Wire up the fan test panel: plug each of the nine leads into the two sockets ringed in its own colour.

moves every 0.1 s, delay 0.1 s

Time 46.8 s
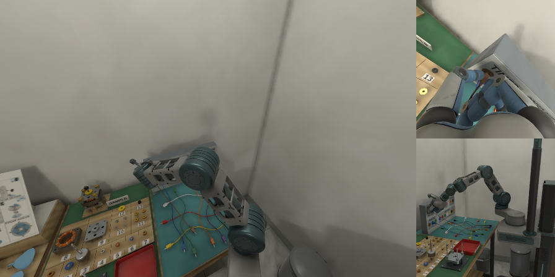C531 R424643393473570566592500538008t500482658i478500594m500509657r518500623e497568320

Rt500487498m500508500
Rt500498500m500507500
Rt500505502m500503501
Rt500507502m500500501
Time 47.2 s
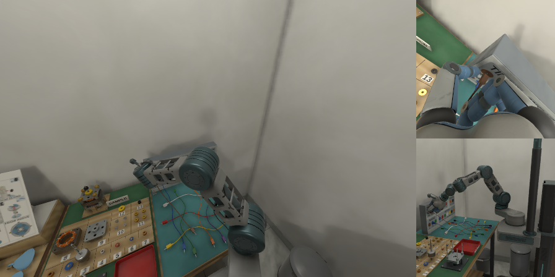C531 R424643393473570566592500538029t500470656i478500594m500518656r518500623e497568320

Rt500505501
hold
hold
hold
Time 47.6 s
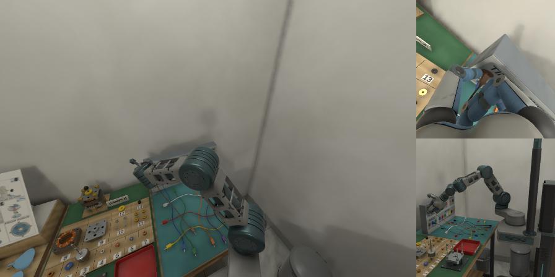C531 R424643393473570566592500538022t500477658i478500594m500518657r518500623e497568320

R501501498500499500500
R502501495499498500500
R503502492499497500500
R504503490499497500500
R504503491
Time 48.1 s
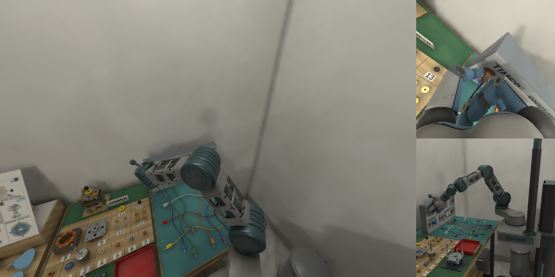C531 R424644391471570565591500541021t500478658i478500594m500518657r518500623e499567320

R502502493499498500500
hold
hold
hold
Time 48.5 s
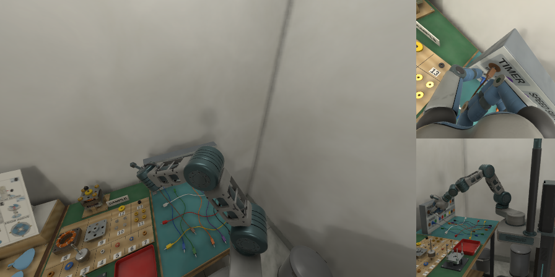C531 R425645388469571563590500543021t500478658i478500594m500518657r518500623e501567319

Rt500515499m500490498
hold
Rm500489497
hold
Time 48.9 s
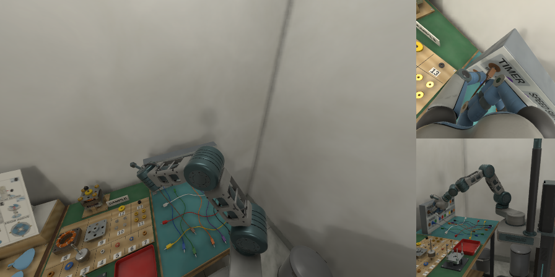C531 R425645388469571563590501543002t500490658i478500594m500511656r518500623e501567319

Rt500504498m500490496
Rt500506497m500487495
Rt500508495m500487494
Rt500510494m500485492
Rt500512492m500483489
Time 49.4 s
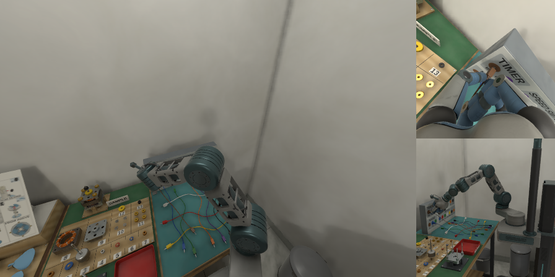C531 R425645388469571563590501543000t500490658i478500594m500509657r518500623e501567319

R500500500t500514491
hold
hold
R499499504
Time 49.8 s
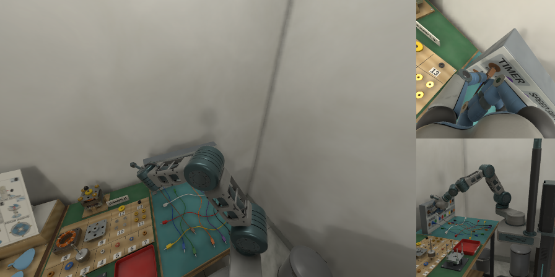C531 R425645388469571563590501543000t500490657i478500594m500508656r518500623e501567319

R497498507
R495497510t500503500m500496498
R495499513t500504500m500494497
R494500515t500506499m500491495
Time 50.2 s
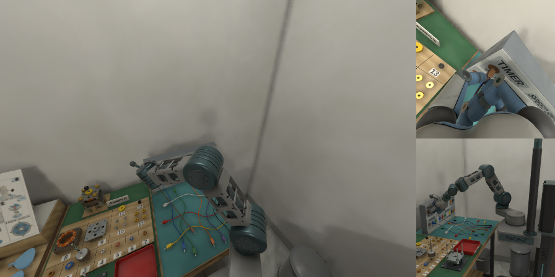C531 R424644390470571563590500543001t500490658i478500594m500509656r518500623e500567320

R493500513501500500500t500509496m500486492
R495499512t500511495m500483490
Rt500512493
hold
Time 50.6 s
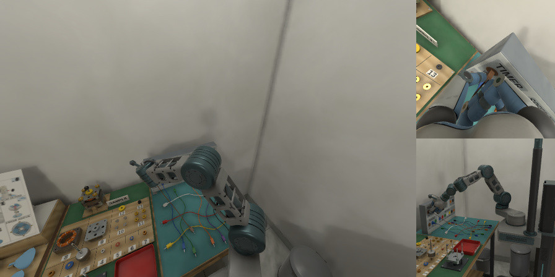C531 R423645392470572563590499544001t500490658i478500594m500510657r518500623e498568322

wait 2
Rt500489498m500508500
hold
Rt500489498m500508500
Rt500487499m500507500
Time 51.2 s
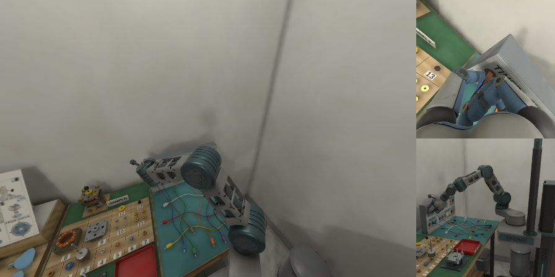C531 R423644394470571564590500543013t500483656i478500594m500515656r518500623e498568321

R499499498t500495502m500502501
Rt500500502m500500501
Rt500504502m500498501
hold
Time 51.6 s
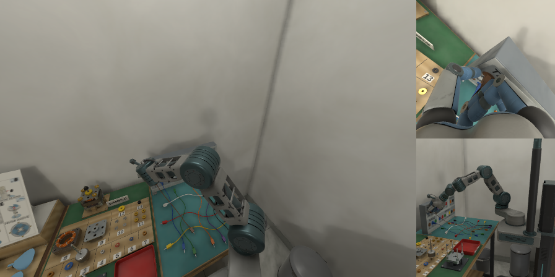C531 R422644394470571564590500543026t500475657i478500594m500520657r518500623e498568321

hold
hold
R501500500
hold
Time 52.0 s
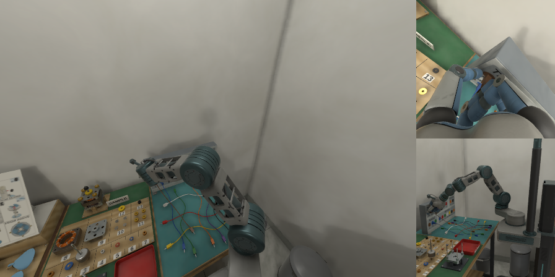C531 R422644394470571564590500543022t500478658i478500594m500518657r518500623e498568322

hold
R501496498
R502491496
R505486493499498500500
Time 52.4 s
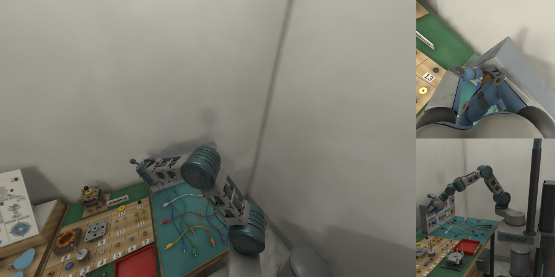C531 R423643393470571564590500543022t500478658i478500594m500518657r518500623e498568321

R507484489498494499500
R512484485497488498500
R516486482496483497500
R519491480494478496500
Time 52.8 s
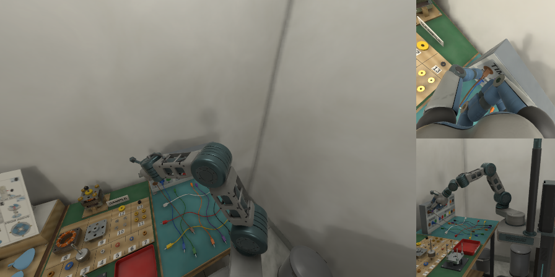C531 R426637388464573558584500554022t500478658i478500594m500518657r518500623e506564319

R519496479493473495500
R520499479493471494500
R520500479494470493500
R520500479495469493500
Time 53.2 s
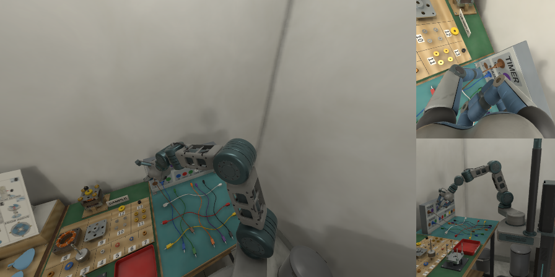C531 R434636379452580536559499581021t500478658i478500594m500518657r518500623e521560318

R519500480496469494500
R519500481497469495500
R518500482498469496500
R517501482499469497500
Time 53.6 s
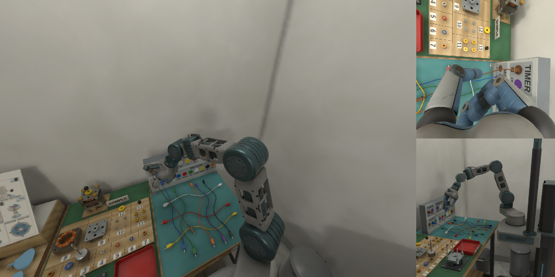C531 R442636369449585511519499598021t500478658i478500594m500518657r518500623e528559320

R517502483499468498500
R516504485499468499500
R515507487499469500500e498512521
R514511487499469500500
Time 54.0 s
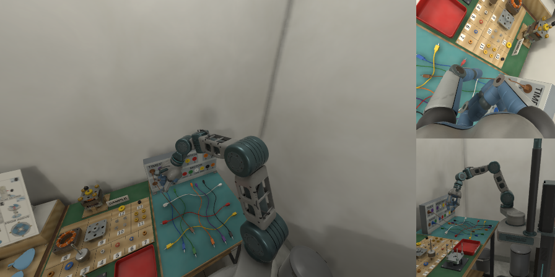C531 R448636362451587488475499597021t500478658i478500594m500518657r518500623e530561325

R514514488499468500500
R512516490499468500500
R511518491499469500500
R510518492500469500500
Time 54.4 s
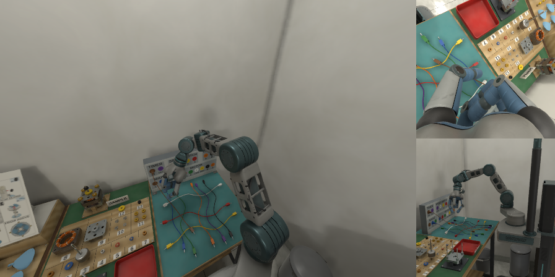C531 R454642357461586468436500576021t500478658i478500594m500518657r518500623e527566334

R509517493500469500500
R508517495500469499500
R508517496500470499500
R507517497499470500500e472510517
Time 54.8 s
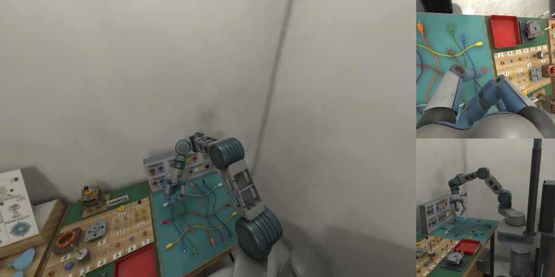C531 R459649354479587455409500541021t500478658i478500594m500518657r518500623e519573344

R506517498499469500500e469506513
R505517498498469499500e467505510
R504517499498469499500e468507507
R505516500498470499500e470508505
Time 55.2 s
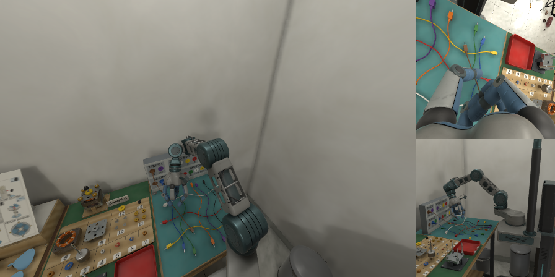C531 R462656353501585448400500498021t500478658i478500594m500518657r518500623e507577350

R504516500498470499500e473510502
R504516501498469499500e475514502
R503516501498470499500e478516501
R503515502499473498500e482516499
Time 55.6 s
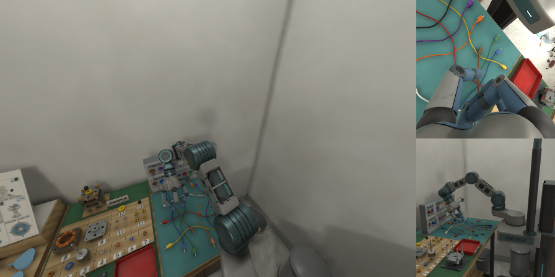C531 R464663353524583450410499455021t500478658i478500594m500518657r518500623e496581352

R502513501499477498500
R502509501499483499500
R501506501500489499500
R501502500500495500500
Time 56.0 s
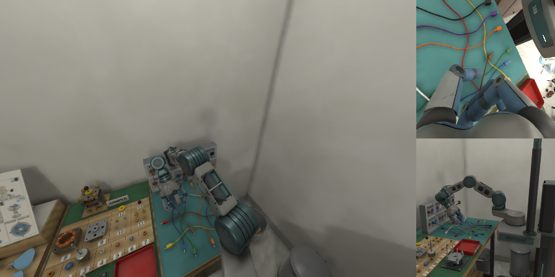C531 R466668354539582458428499431021t500478658i478500594m500518657r518500623e489588352

R500500499500498500500
R500500500
hold
hold
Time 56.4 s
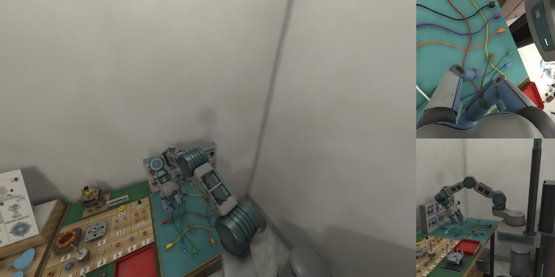C531 R466668354541582459430500429021t500478658i478500594m500518657r518500623e488589352

R504502495501501501500
R509506490502501502500
R516510483503501503500e530509487
R520513478504501504500
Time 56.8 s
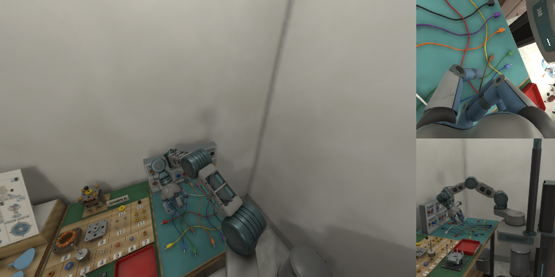C531 R468670351539583461429500429021t500478658i478500594m500518657r518500623e492590351

R523516473504501504500
R524520472504501504500
R520523476503501503500e531525470
R514523483501501502500
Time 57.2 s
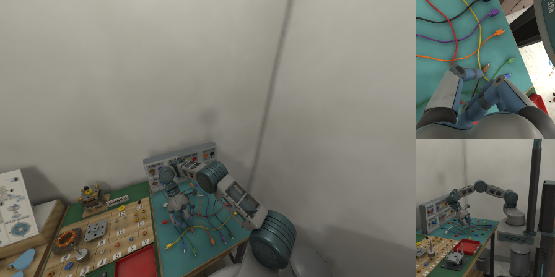C531 R477678341534587466428501430021t500478658i478500594m500518657r518500623e507598341

R507519491500501501500
R502513497
R501506499
hold
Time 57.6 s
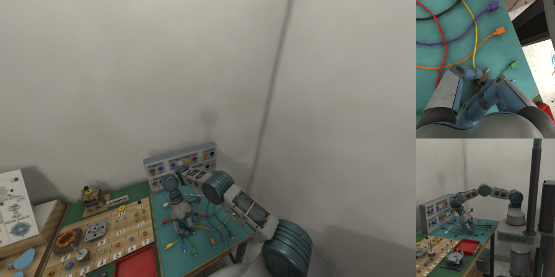C531 R480685337533588466428500431021t500478658i478500594m500518657r518500623e512606335

hold
Rt500504500m500496500
Rt500507500m500491499
Rt500506500m500491499
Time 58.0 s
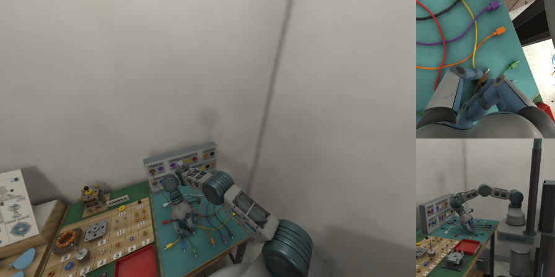C531 R480685337533588466428500431018t500480658i478500594m500516657r518500623e513606335

Rm500493499
Rm500494499
R500501500t500503499m500492497
Rt500504498m500489495
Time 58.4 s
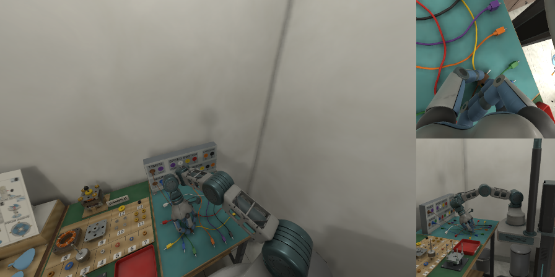C531 R480685337533588466428500431008t500483658i478500594m500510658r518500623e513606335

Rt500505497m500488494
Rt500507497m500487493
Rt500508496m500487492
hold
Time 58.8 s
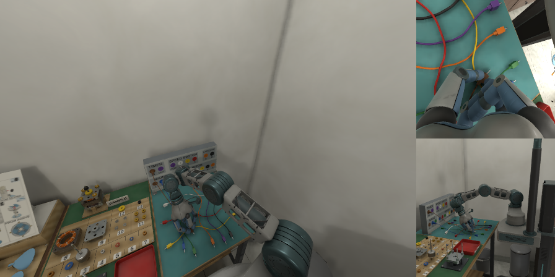C531 R480685337533588466428500431006t500482658i478500594m500508657r518500623e513606335

hold
R500499500
hold
R500499500
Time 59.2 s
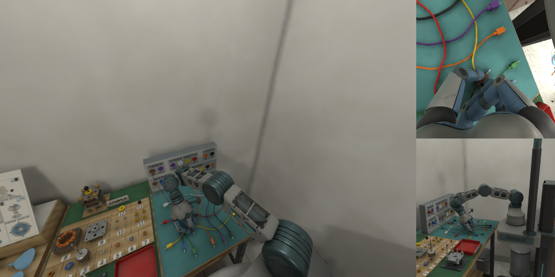C531 R480685337533588466428500431004t500484657i478500594m500507656r518500623e513606335

hold
hold
Rt500495500m500504503
Rt500488500m500508501
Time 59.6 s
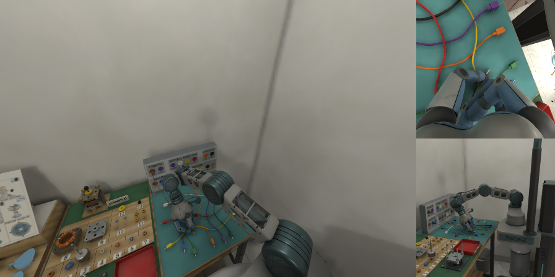C531 R480684338533588466428500431000t500485656i478500594m500504655r518500623e513606335

Rt500487498
Rt500493500m500508500
Rt500502500m500510501
Rt500505501m500508502
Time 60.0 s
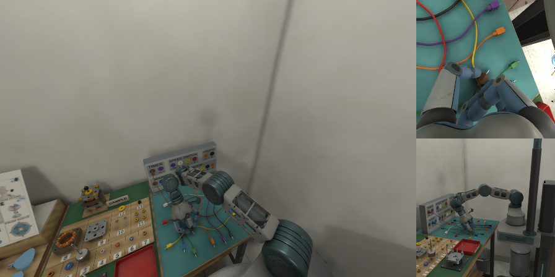C531 R480685337533588466428500431020t500473656i478500594m500512655r518500623e513606335

Rt500504501m500504502
hold
hold
hold
R499501500500505500500
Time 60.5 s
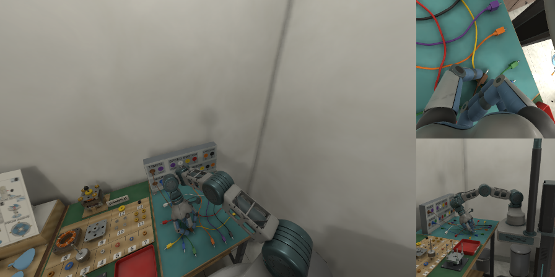C531 R480685337533588466428500431021t500478657i478500594m500518657r518500623e513606335

R498502500500509500500
R498501500500508500500
hold
hold
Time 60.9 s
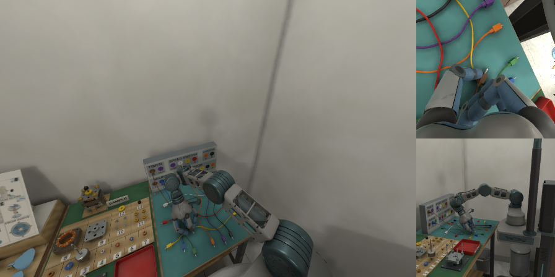C531 R479685337530588463422500438021t500478657i478500594m500518657r518500623e513605335

R500500500
hold
Rt500506500m500491499
hold
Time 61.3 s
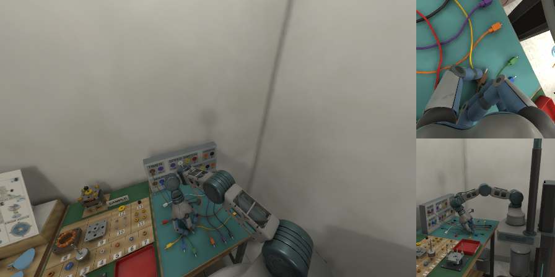C531 R479685337529588463421500438021t500478657i478500594m500518657r518500623e513605335

Rm500491499
Rm500494499
Rt500504500m500492497
Rt500506500m500489496
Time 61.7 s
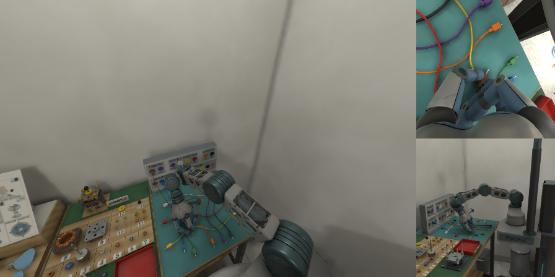C531 R479685337529588463421500438009t500482658i478500594m500511658r518500623e513605335

Rt500508499m500488494
Rt500510497m500487493
Rt500511494m500487492
Rt500512492m500488493
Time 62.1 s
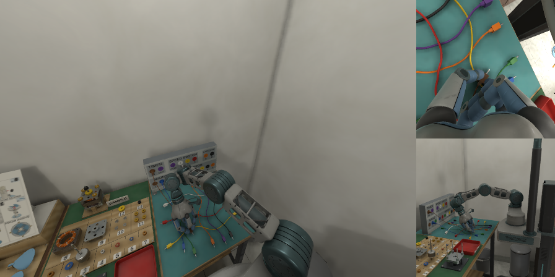C531 R479685337529588463422500438007t500483660i478500594m500509658r518500623e513605335

hold
hold
hold
hold
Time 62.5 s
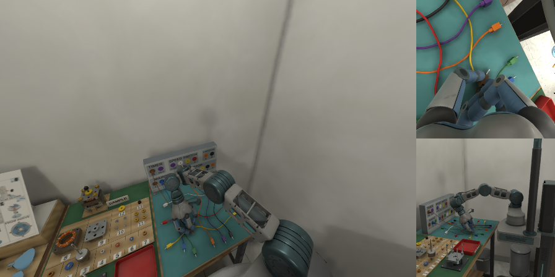C531 R479685337529588463421500438007t500485657i478500594m500510658r518500623e513605335

R500496500
R500490500
R500483500500501500500
R499478500500504500500
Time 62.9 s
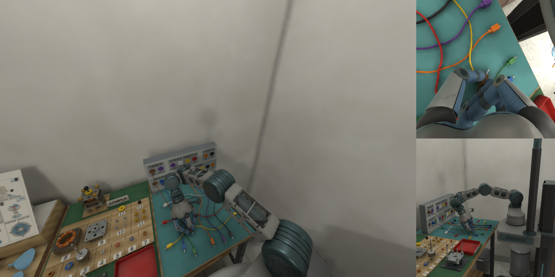C531 R479683337529588463422500438006t500485657i478500594m500511658r518500623e513604335

R497477501500510500500
R496480502499516500500
R494485503499522499500
R493490504499528499500
